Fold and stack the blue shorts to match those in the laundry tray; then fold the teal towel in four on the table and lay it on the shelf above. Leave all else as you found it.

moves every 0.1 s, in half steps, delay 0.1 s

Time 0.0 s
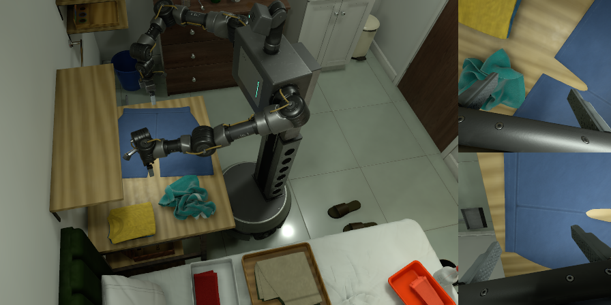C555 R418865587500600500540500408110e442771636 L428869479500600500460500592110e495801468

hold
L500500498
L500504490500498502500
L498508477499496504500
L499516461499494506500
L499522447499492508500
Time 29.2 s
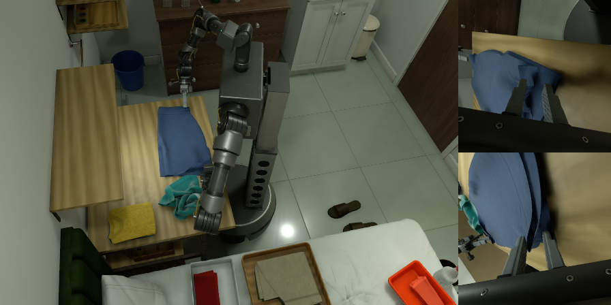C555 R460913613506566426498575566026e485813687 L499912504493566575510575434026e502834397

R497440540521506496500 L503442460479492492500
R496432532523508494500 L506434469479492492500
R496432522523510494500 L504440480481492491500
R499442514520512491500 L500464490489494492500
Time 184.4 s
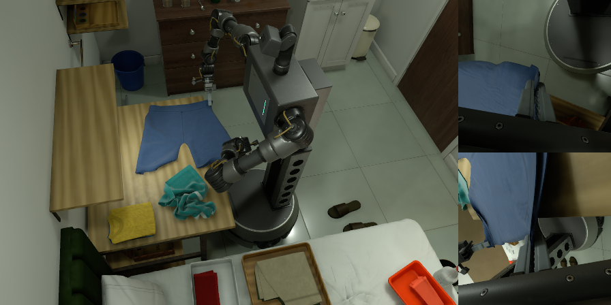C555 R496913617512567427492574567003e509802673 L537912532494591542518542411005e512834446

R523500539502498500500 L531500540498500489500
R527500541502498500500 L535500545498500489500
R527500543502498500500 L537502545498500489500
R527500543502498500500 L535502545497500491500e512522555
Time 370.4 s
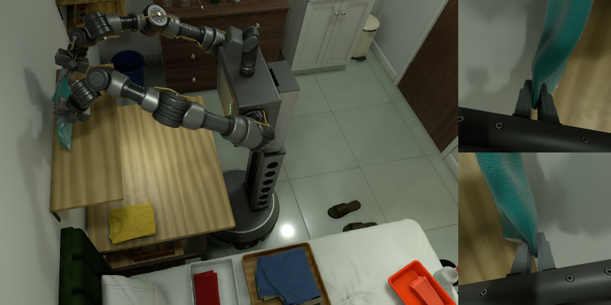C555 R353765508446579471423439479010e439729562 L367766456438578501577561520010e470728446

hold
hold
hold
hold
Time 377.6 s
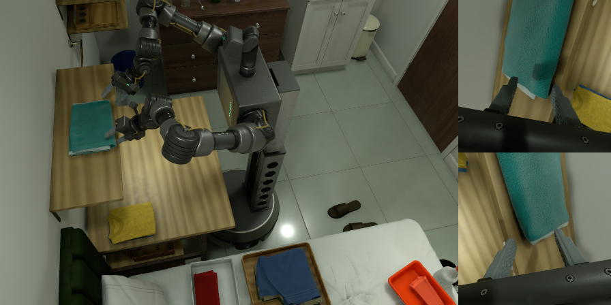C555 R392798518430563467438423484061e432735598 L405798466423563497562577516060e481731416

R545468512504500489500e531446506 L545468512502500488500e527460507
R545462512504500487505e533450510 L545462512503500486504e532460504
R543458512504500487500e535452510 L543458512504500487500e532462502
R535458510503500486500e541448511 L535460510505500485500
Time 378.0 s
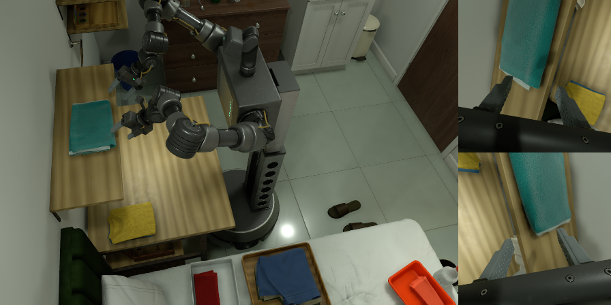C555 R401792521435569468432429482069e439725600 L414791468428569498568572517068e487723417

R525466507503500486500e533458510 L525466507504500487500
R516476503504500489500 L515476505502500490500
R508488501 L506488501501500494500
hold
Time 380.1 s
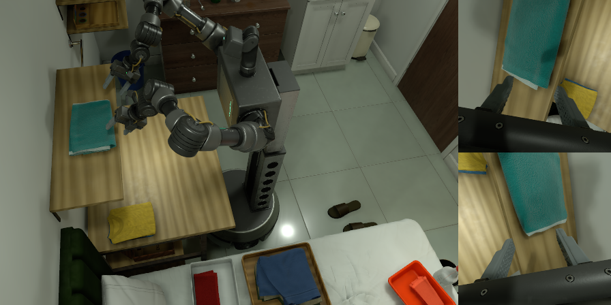C555 R394787519441574469427434481066e439724599 L408787467433574500573566519065e486724416

R440508485497500504500 L440510481499500504497e481520507
R440510483497500506500 L440510483499500506500
R438512483499500506495 L438512483499500506497
R440516483 L440516485499500506500
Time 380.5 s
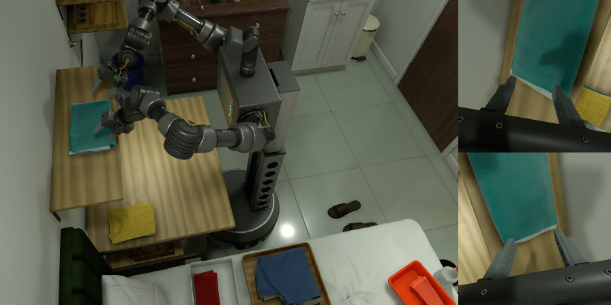C555 R382789516439573469429432482061e436729596 L395790463431572499571568519058e481729417

R446522486499500504500e486520479 L446522484
R461524489 L461526489
R479522492 L479522494
R494512499 L494514499
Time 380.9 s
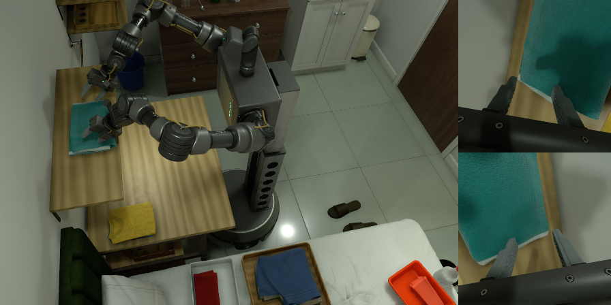C555 R370794512437571469431430482056e432734592 L384795460430571499570569518055e476735419

L500502500
R502498502
hold
hold
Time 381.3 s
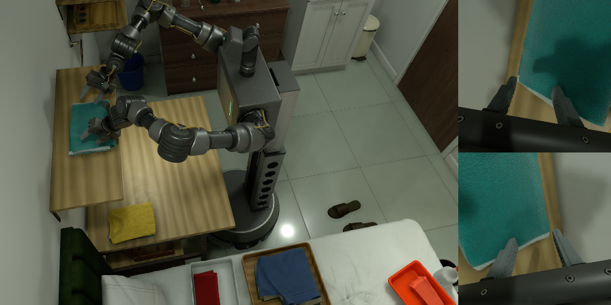C555 R370795513437571468431430482056e432735592 L383796460429571499569570518055e475736419

R500502500 L500502500
R500502500 L500502500
R502502500 L502504500
R502502498
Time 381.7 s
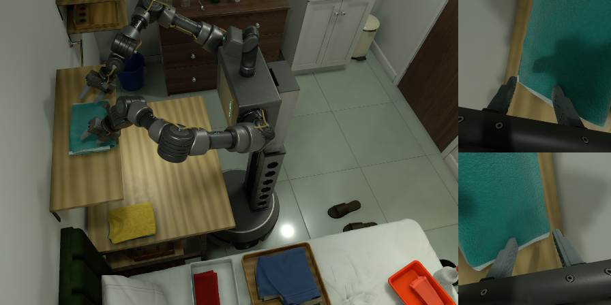C555 R370795513437571468431430482056e432735592 L383796460429571499569570518055e475736419

R500504498 L500504500
R500504500
R500504500 L500504500
L500504502
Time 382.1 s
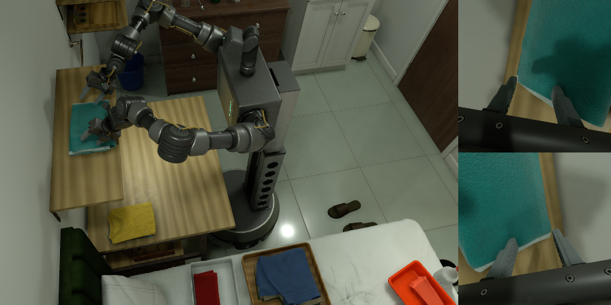C555 R370796512437571468431430482056e431735592 L383797460429571499569570518055e475736419

R500502500
L500502500
hold
R500500500
hold
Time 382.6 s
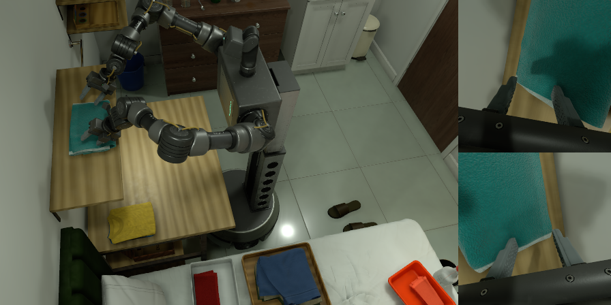C555 R370796512437571468431430482056e431736592 L383797460429571499569570518055e475737418

hold
L500502500
R500502500
R500504500 L500504500
R500506500
L500504502
R500504498
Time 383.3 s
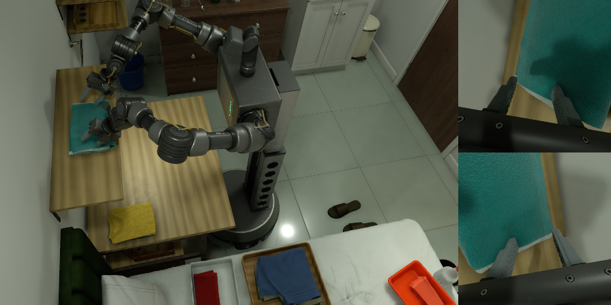C555 R370797512437571468431430482055e431736592 L383798460429571499569570518055e475737418

R500504498
L500502500
R500504500
hold
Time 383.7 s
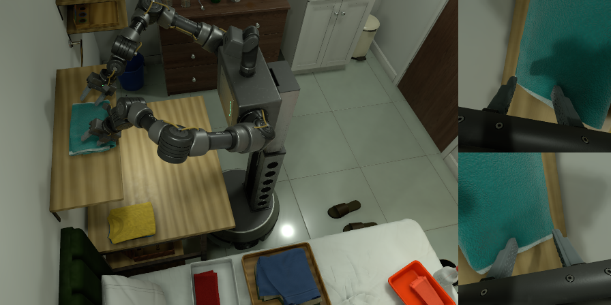C555 R370798512437571468431430482055e431736591 L383798460429571499569570518055e475737418

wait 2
R502502500 L502504502
R506502501 L506504503
R511502504 L511502504
R517502505 L519502506
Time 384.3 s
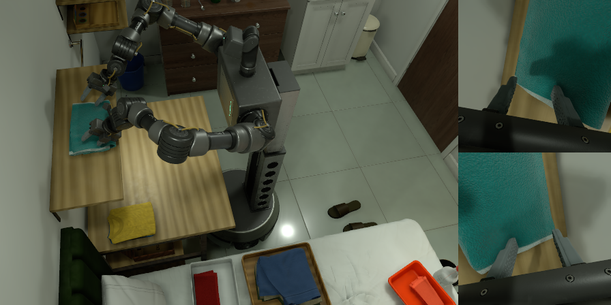C555 R370798512437571468431430482055e431736592 L384798461429570499569570518055e475737418

R523502506 L523502506
R525502507 L525502507
R525502507 L525502507
R523504506 L525502509
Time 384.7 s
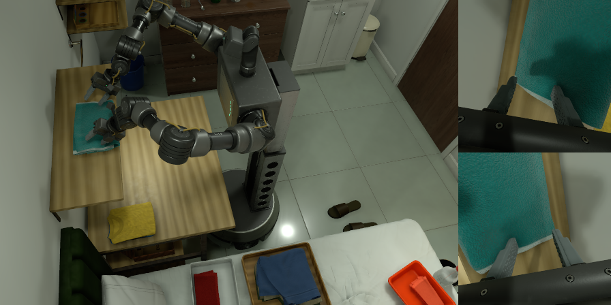C555 R374798513436570468431430482055e432735593 L388798462429570499569570518055e476736417

R523504506 L523502506
R525502509 L523502506
R525504509 L525502507
R525504507 L527502507
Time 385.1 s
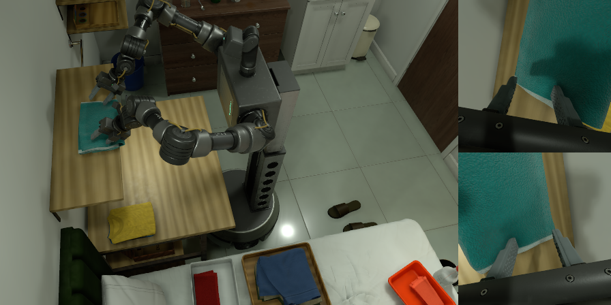C555 R380798515436570468431430482055e433734595 L393798463429570499569570518055e478735416

R523502506 L523502506
R521502506 L521504506
R517504505 L517504505
R515504505 L515502505
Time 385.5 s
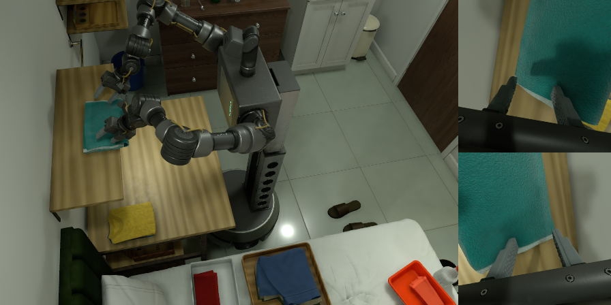C555 R384798516436570468431430482055e433733596 L397798464429570499569570518055e479734415

L509502504
hold
R502504500
hold
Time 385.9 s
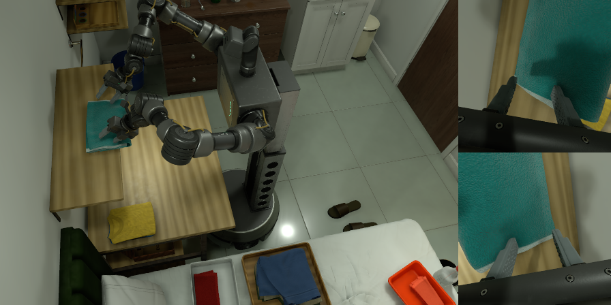C555 R386798516436570468431430482055e433733597 L399798465429570499569570518055e479734415

hold
R502492500 L502490500498500500500
R504480501500500500500 L504480501498500502500
R511470504499500504500 L514470503497500506500
R523468508498502510500 L526468505496500509500
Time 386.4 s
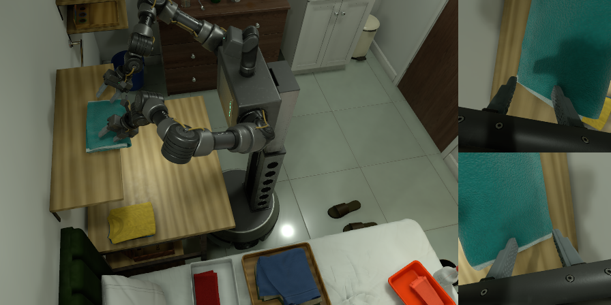C555 R386796516436570468431430482056e434732597 L399796465428570498569571518055e480733416

R537474511496500511500 L537474509496500509500
R545484512496500511500 L545484512498500512500
R547492513496500509500 L546494514498500512500
R545500512498500510500 L544498514498500510500
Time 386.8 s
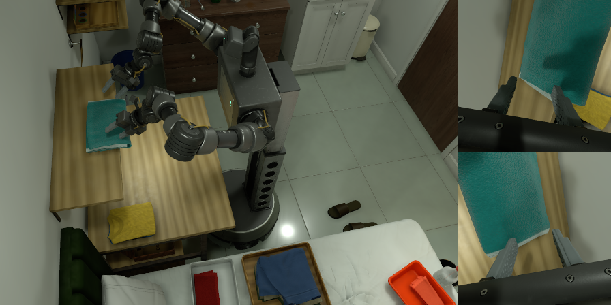C555 R395791519430564467437424484056e437727599 L409791467422563497562577516055e483728416

R545504512498500510500 L543504512497500508500e507478518
R545510512498500510500 L541510511497500508500e504476523
R539514509498500510500e511482474 L541516511496500509500e502472535
R529524507498500510505e513480462 L539520511498500512500e498468546
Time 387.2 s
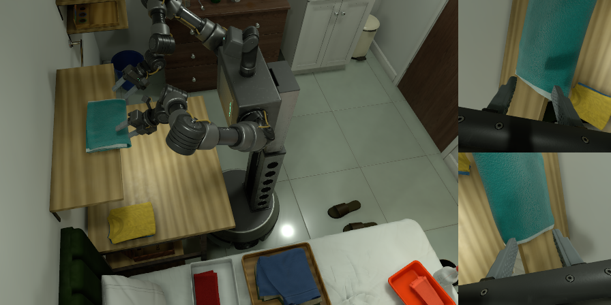C555 R404793521426558466443419485056e440723596 L417793469419558496557581514055e484723420

R515536505498500510500e504492456 L529526507498500510500e491476549
R506542503497500508507e498500453 L519530506497500508500e485484550
R500538500497500506500 L509528504497500506500e483494540
R498528500499500504500 L504520501e487500526
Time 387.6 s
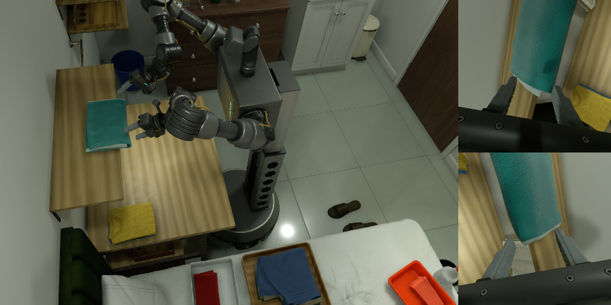C555 R406799522423553465448416487063e440722589 L422797470415553495552585513055e483719428

R500516500 L502510500e494502511
hold
hold
hold
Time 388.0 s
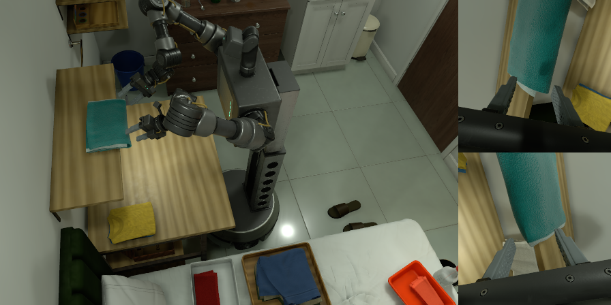C555 R406802522422552465449415487063e439723585 L422799470415552495551585513055e481719431

hold
R494510501 L487506496
R490518500 L477510494502500500500
R486522497500502502500 L475512491
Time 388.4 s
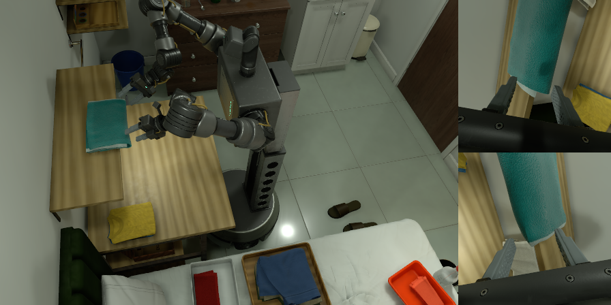C555 R405804522422552465449415487063e438725585 L420800470415552495551585513055e480722429

R483520495 L477510492
R483514493 L481510494
R481510494 L484508497
R480504496 L486506497
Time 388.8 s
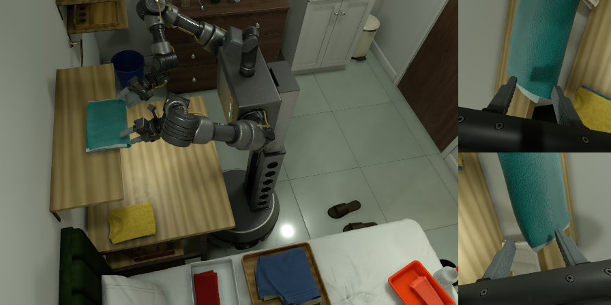C555 R402807521422551465450415487063e436728584 L416802469415552495551585513055e479725426

R480502496 L484504497
R481500494 L483506495
R483500495 L485506495
R487498496 L485502495
